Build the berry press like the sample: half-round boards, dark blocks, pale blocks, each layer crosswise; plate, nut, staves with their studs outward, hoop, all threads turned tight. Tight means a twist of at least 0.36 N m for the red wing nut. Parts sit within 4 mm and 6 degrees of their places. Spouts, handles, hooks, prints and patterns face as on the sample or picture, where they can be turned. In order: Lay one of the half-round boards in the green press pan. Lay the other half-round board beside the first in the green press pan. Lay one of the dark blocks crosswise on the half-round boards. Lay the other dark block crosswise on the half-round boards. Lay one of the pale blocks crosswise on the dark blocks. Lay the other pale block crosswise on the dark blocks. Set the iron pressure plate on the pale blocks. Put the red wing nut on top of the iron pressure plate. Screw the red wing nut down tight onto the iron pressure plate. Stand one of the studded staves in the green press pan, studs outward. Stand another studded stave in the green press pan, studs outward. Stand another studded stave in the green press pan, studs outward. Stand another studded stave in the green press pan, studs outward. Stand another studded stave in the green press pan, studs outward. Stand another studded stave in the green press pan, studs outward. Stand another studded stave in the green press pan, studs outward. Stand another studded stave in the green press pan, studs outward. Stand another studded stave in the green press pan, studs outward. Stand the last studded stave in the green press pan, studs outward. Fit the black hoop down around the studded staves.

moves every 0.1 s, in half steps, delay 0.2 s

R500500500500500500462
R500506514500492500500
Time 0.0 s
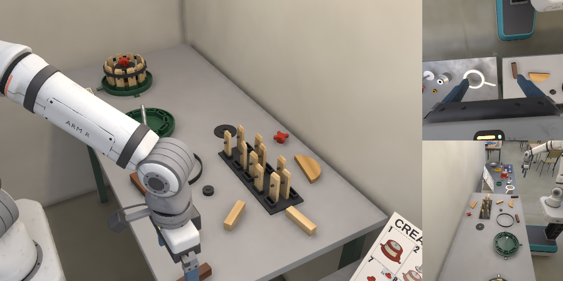C536 R481663370500600500454501589110e401568396

R500516535500480500500
R501530553500470500500
R502540561500464500500
R503546563500462500500
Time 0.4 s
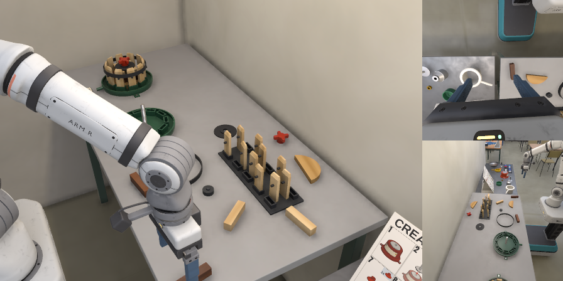C536 R481665374500600499446501584090e401568397

R501548565502462500500
R501550565502462500500
R501550563500462500500
R501550565500462500500
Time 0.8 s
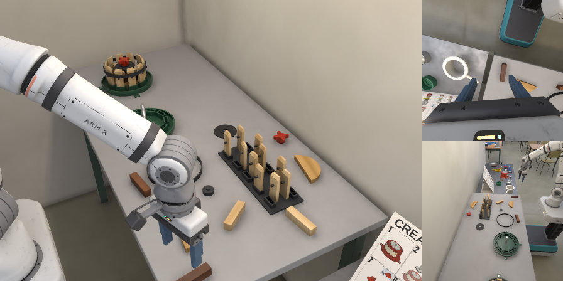C536 R482675387500600500426500567072e403568399

R503548565502462500500
R501550565502462500500
R503550563500462498500
R501550563500462498500
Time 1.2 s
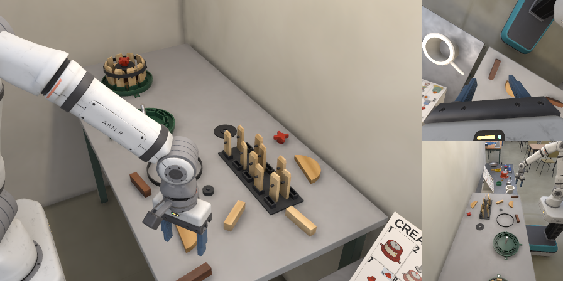C536 R482685400500600500410500545072e409570402

R501550563502462500500
R501550563502462500500
R501550565500462500500
R501550565500462500500
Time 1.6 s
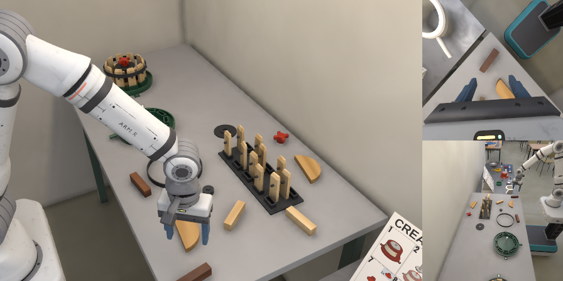C536 R483694412500600500402500522072e416572407

R501550565500462500500
R501550563502462500500
R501550563502462500500
R502548559502464500500
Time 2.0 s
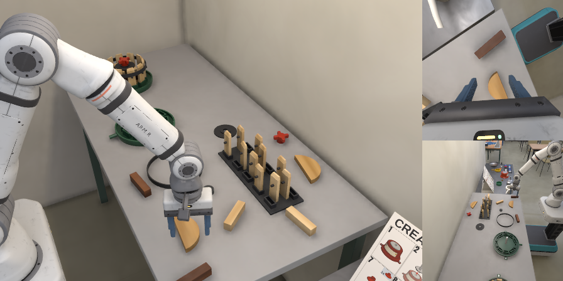C536 R483706427500600499400500492072e424577413

R503544555500468500500
R501530539500478498500
R501514518500488498500
R499502504
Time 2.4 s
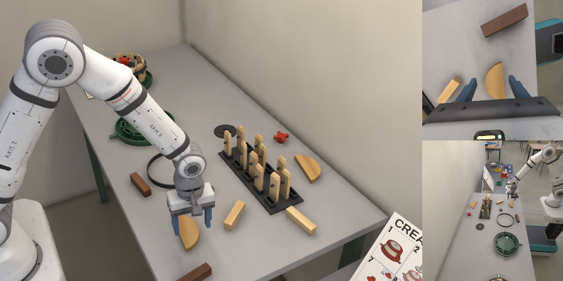C536 R484716438499600500405499468072e431582421

hold
hold
R496508499
R492524501502502500500
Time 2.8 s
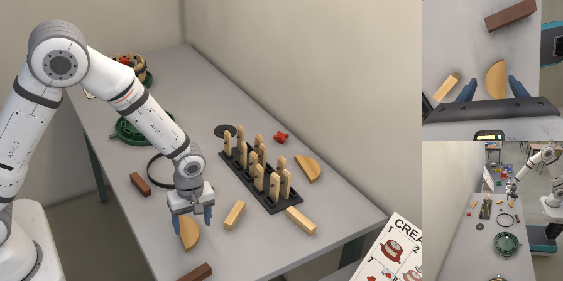C536 R484716440500600500406500465072e432583423

R489534502
R494534501500502500500
R498522500
R500510500
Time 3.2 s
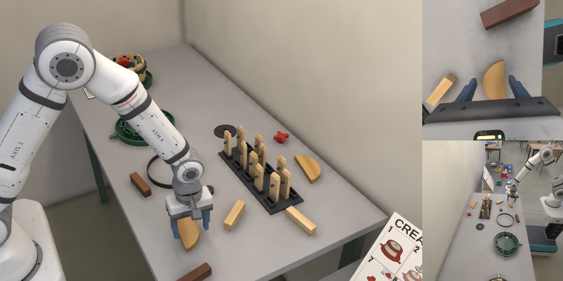C536 R482721440500600501406500466072e434585423

hold
R498500500500500500474
hold
R500500500
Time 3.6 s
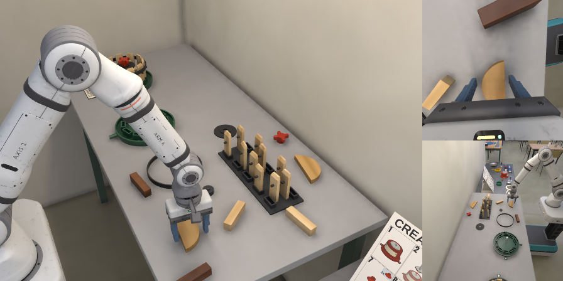C536 R482723440500600500406500466072e436586424

hold
hold
R500500500
hold
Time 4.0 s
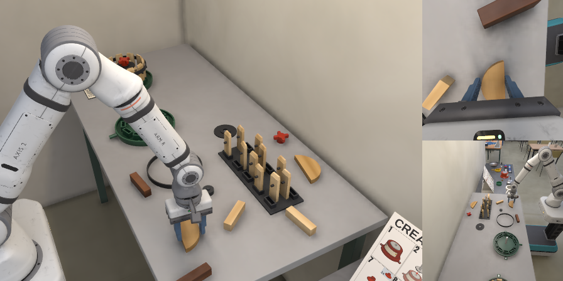C536 R482723440500600500406500466054e436586424

R500500500500500500490
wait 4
R499476504
R496456513
R486448548500498498500
R476458583
R472468607500496498500
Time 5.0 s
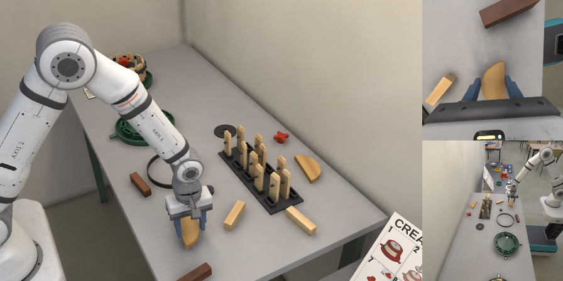C536 R482719441500600500406500466054e433584424

R471472609
R471474609502496498500
R469474608
R469476608502496498500
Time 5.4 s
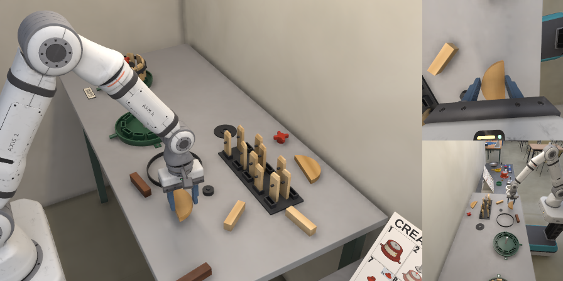C536 R477712460502600500407502464054e425582431

R469476608503498496500
R469476608503498496500
R469476608502496498500
R471476609502496498500
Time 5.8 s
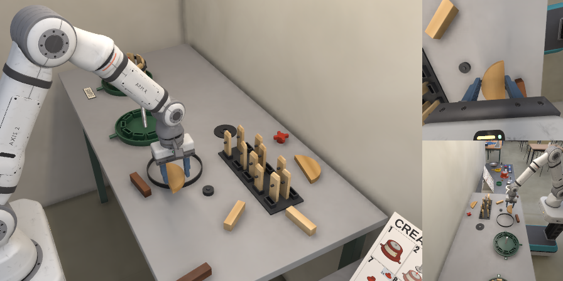C536 R471708479503600501407503463054e420582440

R471476609502496498500
R469476608502498498500
R469476608502498498500
R469476608502496498500
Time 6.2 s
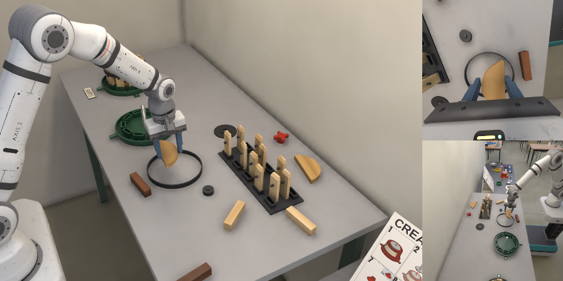C536 R465703502505600502408505461054e416584449

R471476609503496496500
R470476606503496496500
R470476606
R469476608502496498500
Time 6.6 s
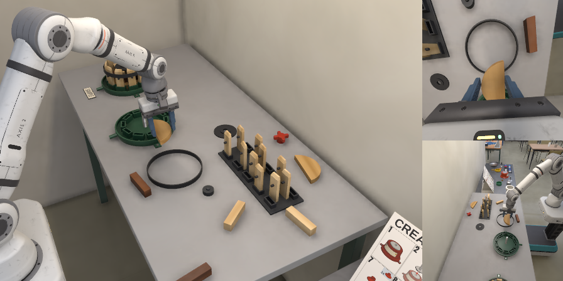C536 R459698524506600503409507459054e413589459

R471478611
R469482610502496498500
R470488606503498496500
R475506589503498496500
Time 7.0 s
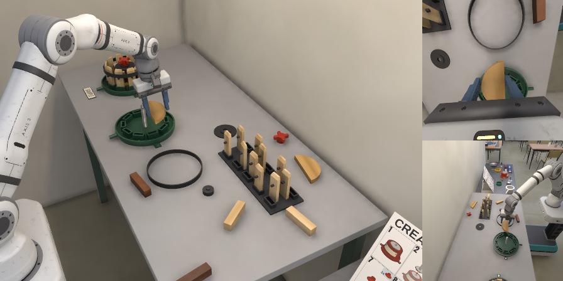C536 R453693546508600504410509457054e410597470

R481520566
R490520537
hold
hold
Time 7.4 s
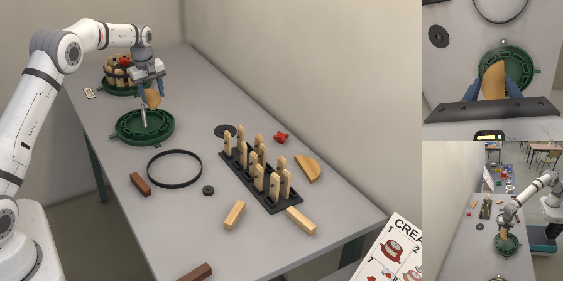C536 R447693567510599505411511456054e408610482

hold
R502500500500498500500
hold
R500510500500500500500
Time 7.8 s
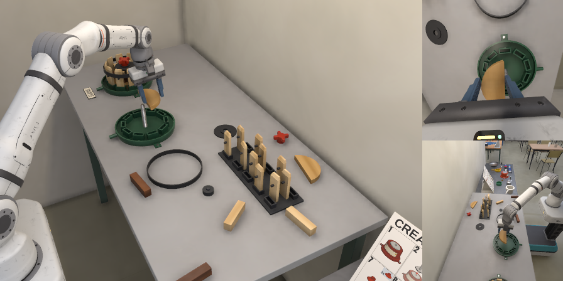C536 R447694569510599505411511456054e408611483

R500532502
R500560502502502500500
R500580500
R500580498
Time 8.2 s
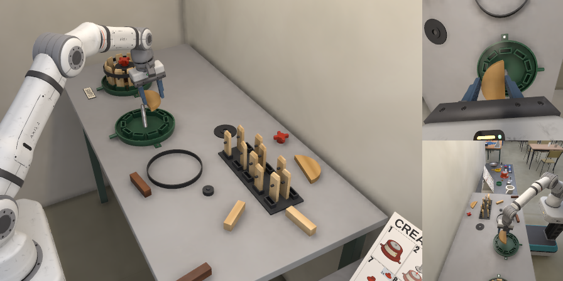C536 R447695569510599505411511455054e408612483

R500564498
R500548500
R500536500
R498528500
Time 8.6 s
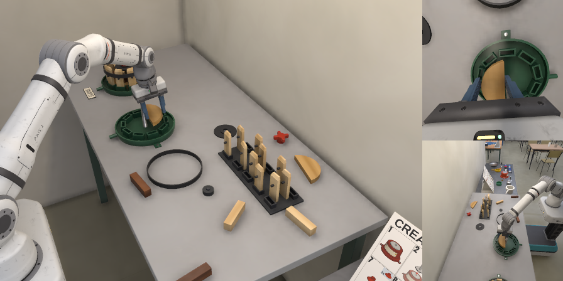C536 R447710569509599506411511456054e410618486

R500518500
R500510500500500500510
R500506500498500500506
hold
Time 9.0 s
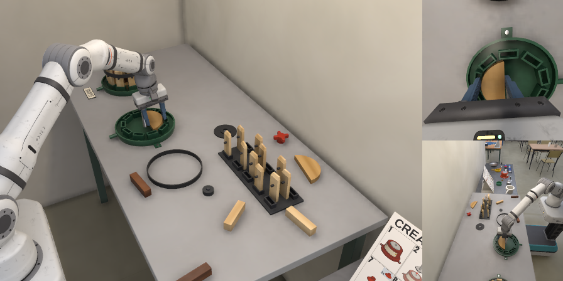C536 R447718569510599506411511456054e410621488

hold
hold
hold
hold
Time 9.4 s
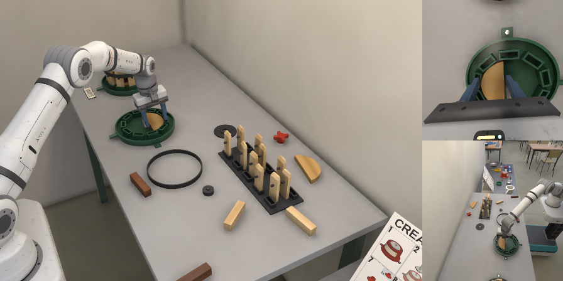C536 R447719569510599505411511456060e410622488

hold
R500468500
R500434500
R500400500
R503394494
R517410474500502500500
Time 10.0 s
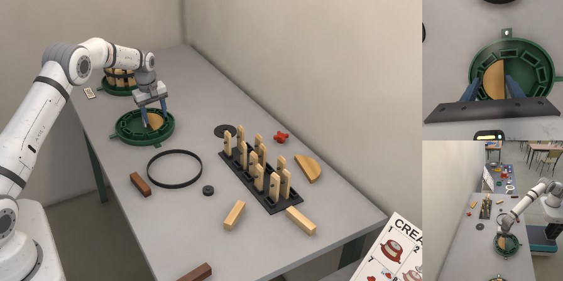C536 R447715570510599505411511456060e410619487

R531436447500506502512
R548464421499508504500
R556482408497510504500
R560494401497510504500
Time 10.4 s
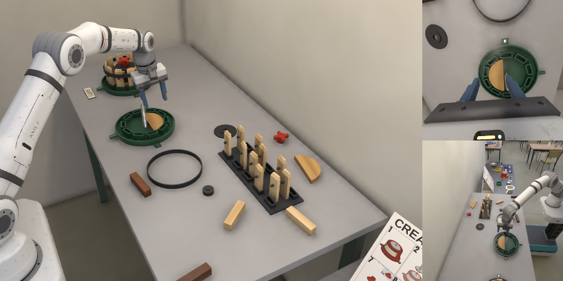C536 R450695564510599505410511457060e410608480

R560496399497510504500
R560496399497510504500
R560496401497510504500
R560496401497510504500
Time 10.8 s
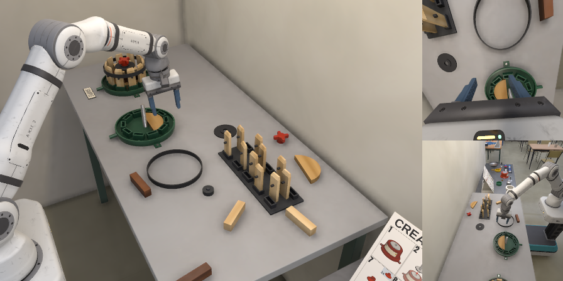C536 R462693545507600504407508463072e415598469

R560496401500510502500
R560496401500510502500
R560498401497510504500
R562496401497510504500
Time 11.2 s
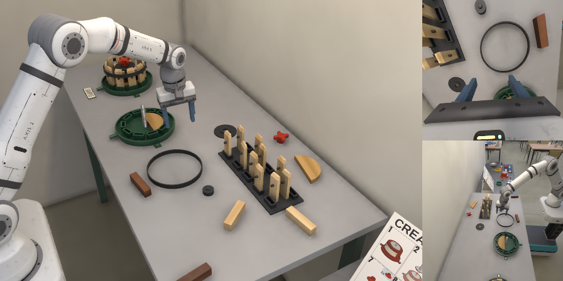C536 R474692524505600503405506470072e420592458

R562496401497510504500
R560496401497510504500
R557498402497510504500
R553498414500508502500
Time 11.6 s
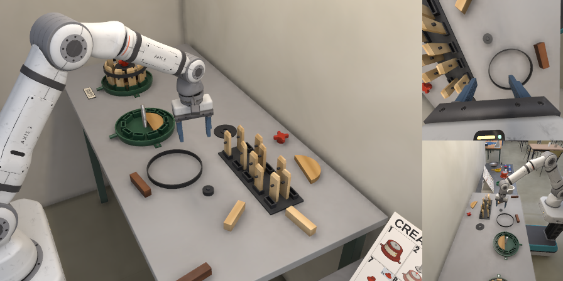C536 R485692507503600502403503476072e425589448

R543498428500506502500
R525498458
R511498484498502500500
hold
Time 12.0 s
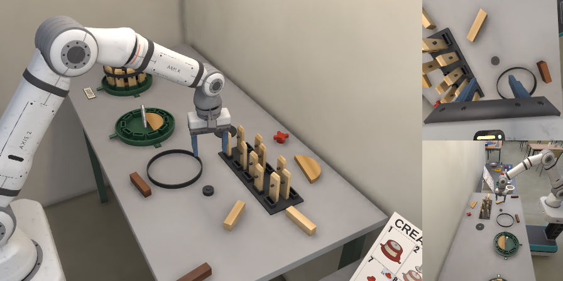C536 R497691486500600501402501482072e430588440

hold
hold
R498490502e500490500
R498474502e500474500
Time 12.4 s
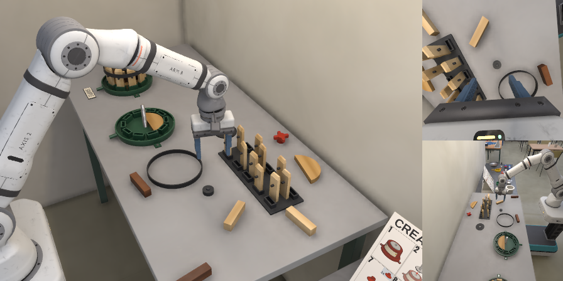C536 R498691484500600500401501483072e431588439

R500456500e500458500
R500446498e498452498
R500446500e498452498
R500450500e498454498
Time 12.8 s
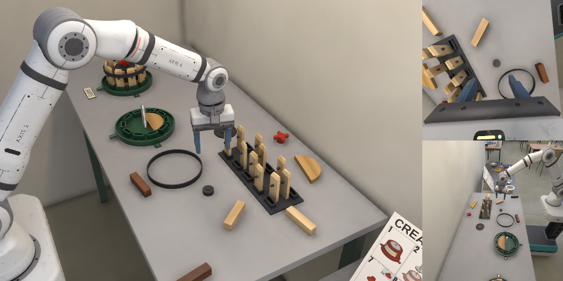C536 R498685484501600500401501483072e430583439

R500456500e502456500
R500468500e506460503
hold
hold
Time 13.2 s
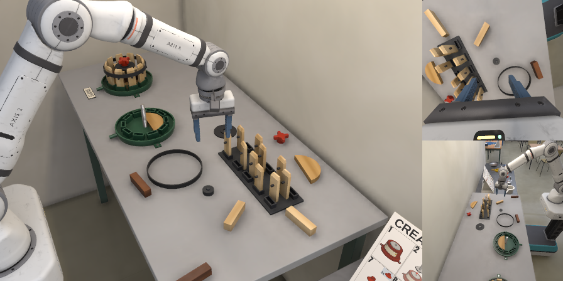C536 R498676484501600500401501483072e430574439

hold
hold
hold
B501500501
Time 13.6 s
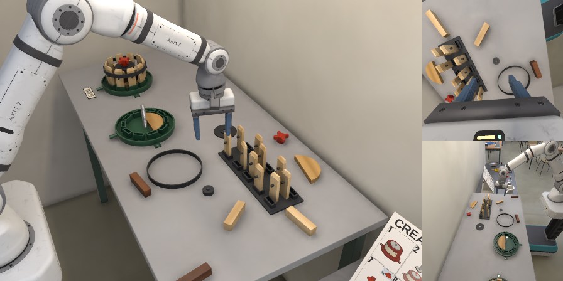C536 R498674484500600500401500483072e431571440

B504500510
B511500526
R500500502 B519501547
B526502567
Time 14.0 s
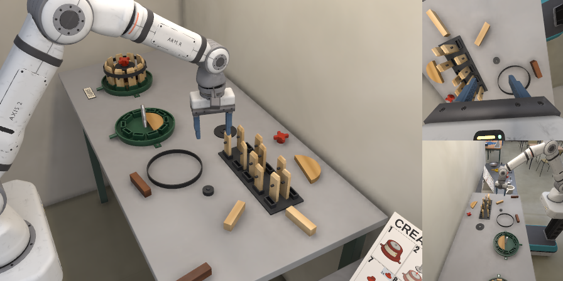C536 R498674486501600500402501483072e431571440

R499502504 B530503582
R498500501 B533505591
B535507593
B533509588
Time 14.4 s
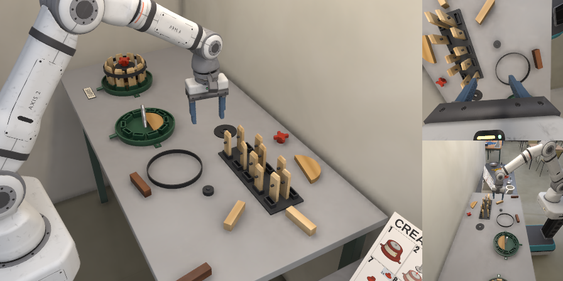C536 R493674508500600500405501469072e433571451

B528509573
B521513548
R501498498 B512516520
R502500497 B505518502
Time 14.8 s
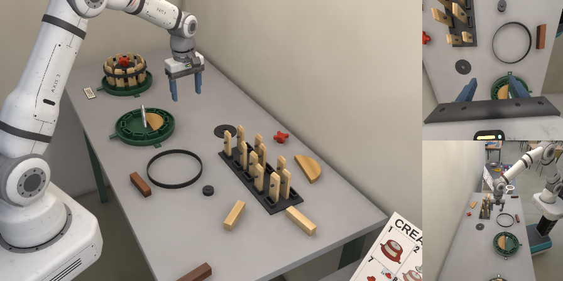C536 R477674540501600500415501448072e431571472

B508519496
B518519497
R499502504 B530518493
R505504503 B539517487
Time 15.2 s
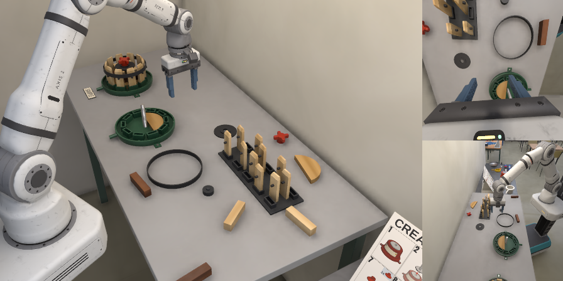C536 R474673545500600501417501445072e431571476

B544516484
B545516483
B544515482
B540515482
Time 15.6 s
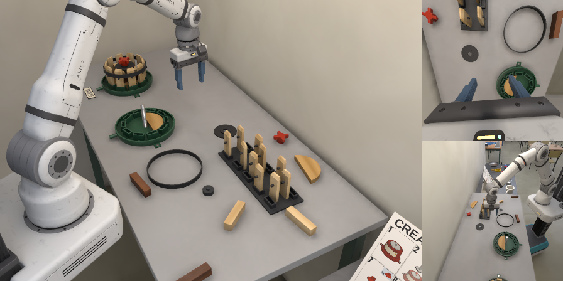C536 R482674558500600500417501444072e438571487

B532515482
B522515481
hold
hold
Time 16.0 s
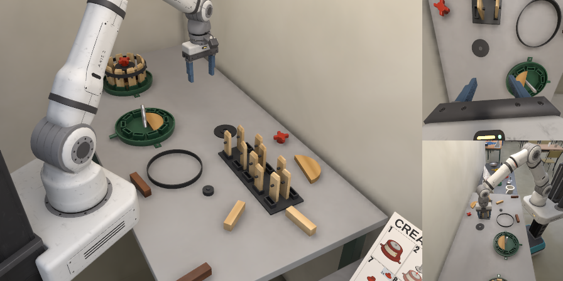C536 R490674569500600500418500443072e446571499

hold
hold
hold
hold
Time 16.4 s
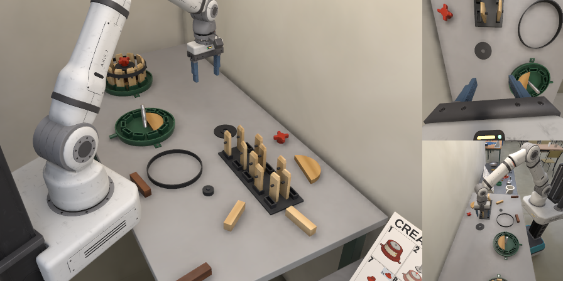C536 R493674568500600500416500446072e449571500

hold
hold
hold
hold
R524504482500502500500 B500500500
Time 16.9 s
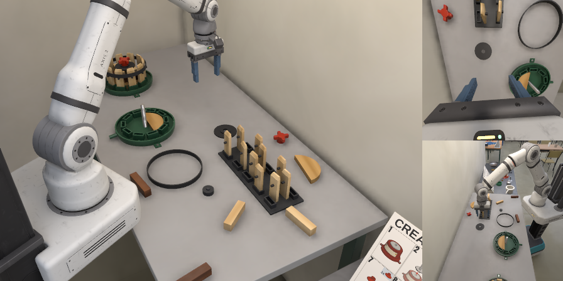C536 R494674567500600500416501446072e449571499

R552512464500506500500
R574522448500508500500
R585530443500510500500
R590540441500510500500
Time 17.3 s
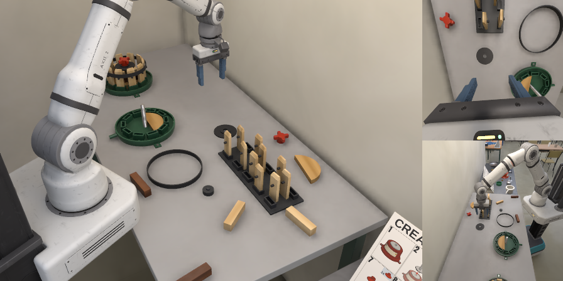C536 R498675563500600500415500447072e451571498

R588540438500510500500
R588538438500510500500
R588540440500510500500
R587540442501510498500
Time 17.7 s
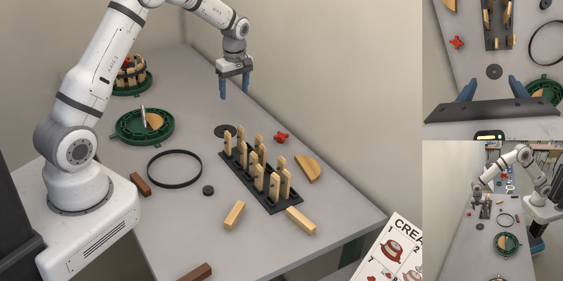C536 R518683550500600500411500454072e462575495

R587540439499510497500
R587540439498510499500
R588540440500510500500
R588540440500510500500
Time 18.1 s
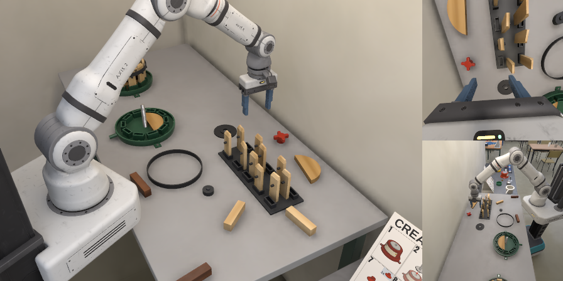C536 R536691538500600500408501460072e473581492

R587542439501510498500
R586544441499510497500
R586546441498510499500
R583552444500510500500
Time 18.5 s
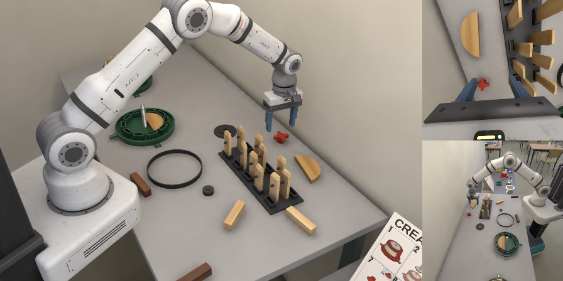C536 R554700526500600501406500467072e485590488

R577560447500510500500
R558564459
R539562473499504497500
R518540488
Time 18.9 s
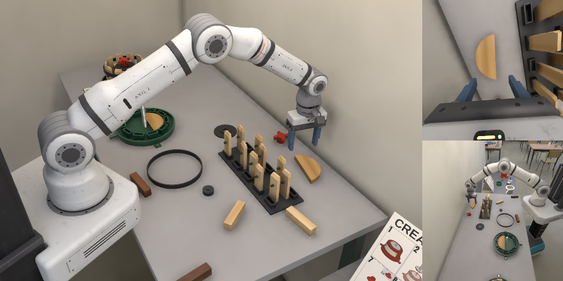C536 R569709516500600500404500473072e496604483

hold
hold
hold
hold
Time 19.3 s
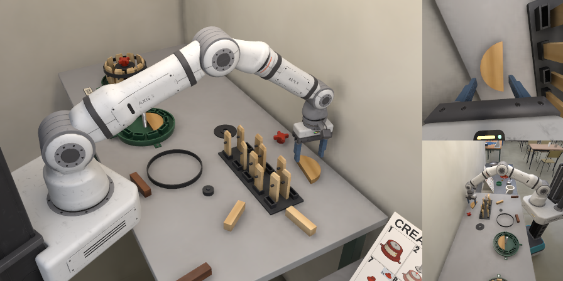C536 R574718512501600500403501475072e500612482

hold
R502512501502502501500
R501524503
R501530503500502500500
R499522502
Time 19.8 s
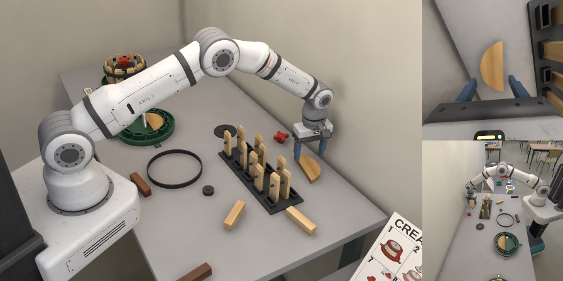C536 R574719513500600501403501476072e501612482

R498512499
hold
hold
R500498500500500500474
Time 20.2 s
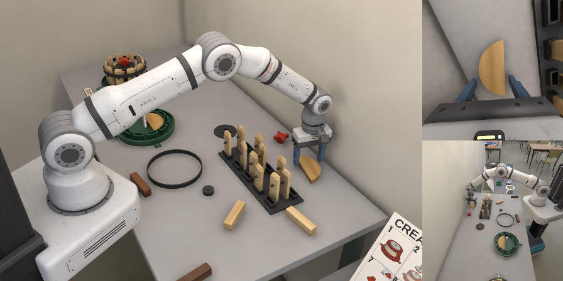C536 R574723513501600500403501476072e502615483

R500500500
hold
hold
hold
hold
